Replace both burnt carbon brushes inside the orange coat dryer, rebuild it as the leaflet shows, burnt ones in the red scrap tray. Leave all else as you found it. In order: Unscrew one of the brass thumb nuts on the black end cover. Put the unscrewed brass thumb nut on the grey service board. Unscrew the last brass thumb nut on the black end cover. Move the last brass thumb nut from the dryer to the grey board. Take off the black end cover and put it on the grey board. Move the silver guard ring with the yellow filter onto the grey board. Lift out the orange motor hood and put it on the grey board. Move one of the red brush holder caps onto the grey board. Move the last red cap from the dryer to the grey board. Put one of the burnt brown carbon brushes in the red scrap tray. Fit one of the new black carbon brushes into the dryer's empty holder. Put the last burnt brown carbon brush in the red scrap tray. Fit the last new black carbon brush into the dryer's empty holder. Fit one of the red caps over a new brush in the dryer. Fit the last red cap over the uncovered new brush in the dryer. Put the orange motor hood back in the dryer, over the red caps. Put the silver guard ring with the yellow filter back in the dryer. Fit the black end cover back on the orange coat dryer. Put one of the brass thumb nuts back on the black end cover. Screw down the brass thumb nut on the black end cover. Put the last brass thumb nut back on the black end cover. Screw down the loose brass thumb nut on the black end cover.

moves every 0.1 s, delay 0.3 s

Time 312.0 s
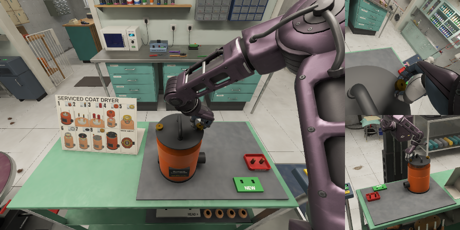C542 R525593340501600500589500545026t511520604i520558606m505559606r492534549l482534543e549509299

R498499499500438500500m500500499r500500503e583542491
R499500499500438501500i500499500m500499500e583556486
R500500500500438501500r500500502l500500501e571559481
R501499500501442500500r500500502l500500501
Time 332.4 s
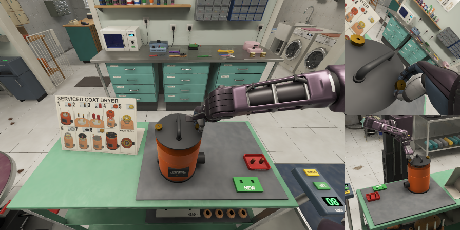C541 R524593340500600500485500599023t513522605i520557606m505557605r492534555l482533550e587529291

R498500500500563500500l501500498e427454515
R500500499500563499500t508526490i499489496m499485494r500500498l501500498e421456508
R501499499501563498500r500500498e423467503
R501499499501563499500t508524491i498490497m500485494r500500498l500500498e438486505
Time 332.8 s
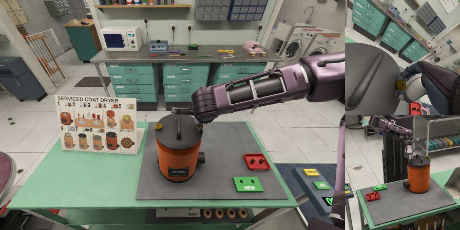C542 R524593340500600499559501581019t509524604i520555605m505557605r492534553l482533548e568518299

R500499499501546500500m500486494r500500498l500500498
R500499498500523500500t509525490m499485494r500500498
Rt511523492i498492498r500500498l500501498
Rt512522492i498493498m498486494r500501498
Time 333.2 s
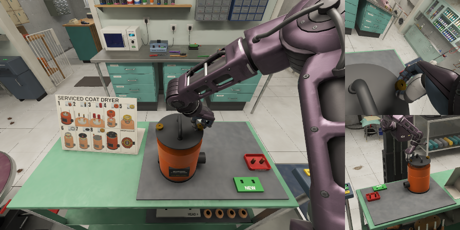C542 R524593340500600500597500523018t507524604i520554604m507557605r492533550l482533545e546510300

Rt511521493i498494498m499488495
Rt507514496i499496498m499492497
R500500497t501503500i500499500m500498500r500499501
Rt499499500i500501500m500501500l500500501
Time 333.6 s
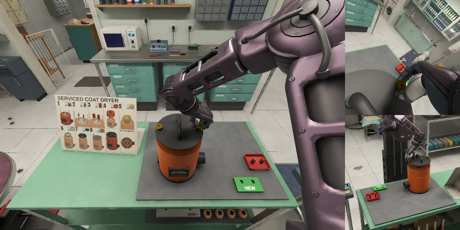C542 R524593340500600500598500521019t510524604i520554605m506557605r492534548l482534544e545511301

R500501498t499497500i500503500m500503500
Rt500493500i500506500m500506500r500500501
R499500499t502492500i499508500m500507500r500500503l501498502
Rt503492500m499503500l500499503
Rt503496500i499502500
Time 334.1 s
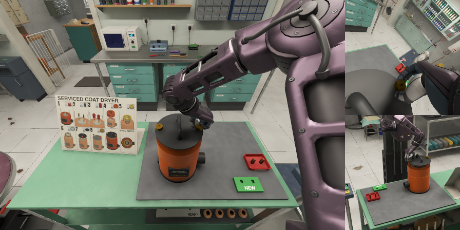C542 R524594340500600500598500521027t509520604i521558605m506561606r492533549l482534544e544511301

Rt502500500r500501503l500500501
R499497499t501502500l500500501
R499486499r500501503l500500501e498490493
R499473499500497500500t500494500i500507500m500506499r500500502l500500501e498481485
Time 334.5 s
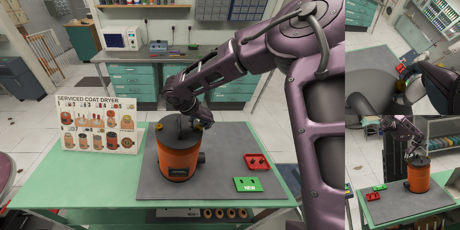C542 R524594340500600500598500521038t512514604i520564605m505564606r492533552l482533547e544511301

R500465499500483500500t500482500i500518500m500518499l501500502e508474478
R501464499500466500500t500475499i500525499m500525500e520472473
R504464501500456500500i500518499e533476471
R506464504500454500500e542484471
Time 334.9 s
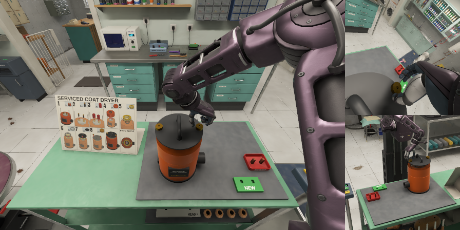C542 R525585340500600500596500529050t512508605i520571605m505571605r492534555l482533549e545505296

R507463507500453500500e552495474
R506464508500454500500e560509481
R506468508500459500500e557519487
R506473507501464500500e548523491
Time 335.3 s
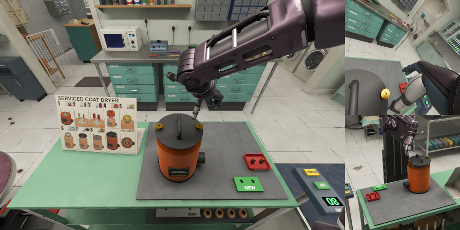C541 R527571342500600500562500579081t512489603i520589604m505590606r492534556l483533550e561498285

R503483505501478499500e528516495
Re512508498
R498498500500498500500
R498500499
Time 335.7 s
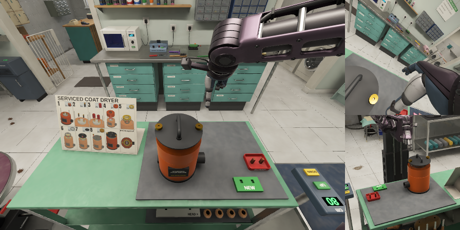C541 R529561345500600501519499598081t512489603i520589604m505590606r492534556l483533550e578505281

hold
hold
hold
hold
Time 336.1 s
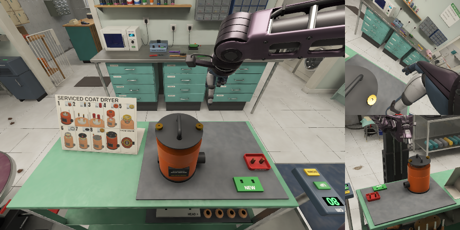C541 R529560345500600501517499598081t512489603i520589604m505590606r492534556l483533550e579506281

R498500499
R498500499
hold
hold
hold
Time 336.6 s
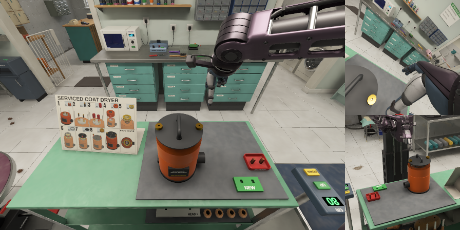C541 R529560345500600501518499598081t512489603i520589604m505590606r492534556l483533550e579506281

hold
hold
hold
hold
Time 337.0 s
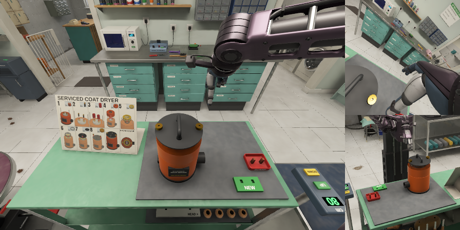C541 R529560345500600501518499598081t512489603i520589604m505590606r492534556l483533550e579506281

hold
hold
hold
hold
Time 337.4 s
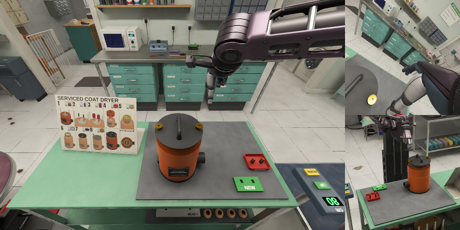C541 R529560345500600501518499598081t512489603i520589604m505590606r492534556l483533550e579506281

done
